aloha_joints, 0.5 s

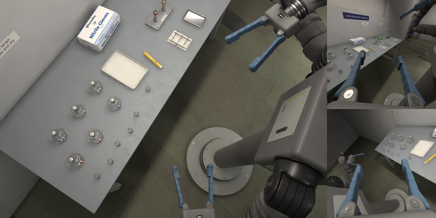R joints 78 44 -24 143 -115 100 29, 346 -60 435, 41 76 -50, 72 -61 -33, 124. L joints -12 24 60 139 -95 111 -71, 298 304 278, 53 -84 -14, -85 -53 -4, 101. Camera 396 393 1036, 11 -28 -95, -87 -49 4
[-0.215, 0.426, 1.054, 2.429, -1.657, 1.931, -1.243, 0.81, 1.354, 0.764, -0.414, 2.498, -2.007, 1.744, 0.502, 1.00]

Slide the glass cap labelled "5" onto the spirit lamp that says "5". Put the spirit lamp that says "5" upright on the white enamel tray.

[-0.103, 0.541, 0.741, 2.365, -1.889, 1.793, -1.126, 0.81, 1.212, 0.769, -0.575, 2.392, -2.093, 1.621, 0.246, 0.42]
